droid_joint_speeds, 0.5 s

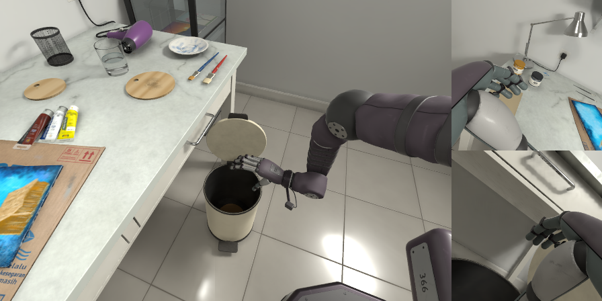R joints 43 97 -37 67 151 92 -161, 509 -465 438, 71 -3 -70, 70 -4 72, 114, tips 15 -25 137, 21 110 141, 4 110 140, -13 110 136, -28 111 118. L joints 19 0 -21 111 73 39 -44, 529 408 1028, 52 -67 -53, -80 -60 -2, 114, tips 15 24 137, 21 -109 141, 4 -109 141, -13 -110 136, -28 -111 118. Torso joints 451. Camera 417 0 1148, 22 -61 -76, -93 -36 2

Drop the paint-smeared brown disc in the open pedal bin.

[-0.01, -0.24, 0.04, 0.52, -0.11, 0.43, -0.17, 0.00, 0.000, 0.000, 0.000, 0.000, 0.000, 0.000, 0.000, 0.000, 0.000, 0.000, 0.000, 0.000, 0.000, -0.002, 0.000, 0.00, 0.00, 0.00, 0.00, 0.00, 0.00, 0.00, 0.00, 0.000, 0.000, 0.000, 0.000, 0.000, 0.000, 0.000, 0.000, 0.000, 0.000, 0.000, 0.000, 0.000, 0.000, 0.000, 0.000]
